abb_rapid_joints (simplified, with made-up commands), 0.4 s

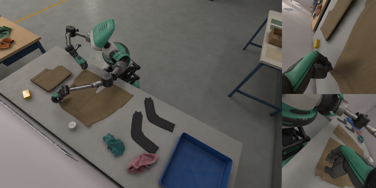R joints 132 53 -95 121 133 -66 -44, 394 -49 72, 0 0 -100, -31 95 0, 17, tips 14 31 124, 22 63 126, 4 62 126, -13 62 122, -28 65 109. L joints 122 33 -97 55 119 -57 -63, 762 178 50, 33 10 -94, -30 95 -1, 0, tips 14 -62 114, 21 -48 121, 3 -51 122, -12 -59 122, -28 -62 109. Torso joints 90. Base. Camera 709 1108 1161, -41 -40 -82, -75 66 5
T_ROB_R: MoveAbsJ [132.3,53.0,-94.7,121.4,132.8,-66.2,-44.2], v10, fine, tool0;
T_ROB_R: g_MoveTo 17.1;
T_ROB_R: Set_thumb [14.0,30.5,123.8];
T_ROB_R: Set_index [21.9,62.9,126.2];
T_ROB_R: Set_middle [3.5,62.3,126.0];
T_ROB_R: Set_ring [-12.7,62.3,121.7];
T_ROB_R: Set_little [-27.7,64.6,109.3];
T_ROB_L: MoveAbsJ [121.6,33.3,-97.3,55.4,118.9,-57.3,-62.8], v10, fine, tool0;
T_ROB_L: g_MoveTo 0.0;
T_ROB_L: Set_thumb [13.7,-61.9,113.6];
T_ROB_L: Set_index [21.2,-48.4,120.9];
T_ROB_L: Set_middle [3.4,-51.2,122.4];
T_ROB_L: Set_ring [-12.3,-59.4,121.9];
T_ROB_L: Set_little [-27.6,-61.8,109.2];
Set_torso [90.4];
Set_base [0.0,0.0,0.0];

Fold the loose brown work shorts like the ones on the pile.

T_ROB_R: MoveAbsJ [131.6,53.2,-95.0,121.5,132.2,-65.9,-44.7], v20, fine, tool0;
T_ROB_R: g_MoveTo 28.7;
T_ROB_R: Set_thumb [14.5,25.4,124.2];
T_ROB_R: Set_index [21.3,68.1,125.6];
T_ROB_R: Set_middle [3.9,68.4,125.2];
T_ROB_R: Set_ring [-12.7,68.3,121.7];
T_ROB_R: Set_little [-27.8,70.3,109.3];
T_ROB_L: MoveAbsJ [121.4,33.5,-97.3,55.8,118.7,-57.0,-62.6], v10, fine, tool0;
T_ROB_L: g_MoveTo 15.9;
T_ROB_L: Set_thumb [14.6,-31.3,124.5];
T_ROB_L: Set_index [22.1,-64.4,125.8];
T_ROB_L: Set_middle [3.4,-61.9,125.2];
T_ROB_L: Set_ring [-12.3,-64.1,121.9];
T_ROB_L: Set_little [-27.6,-65.2,109.2];
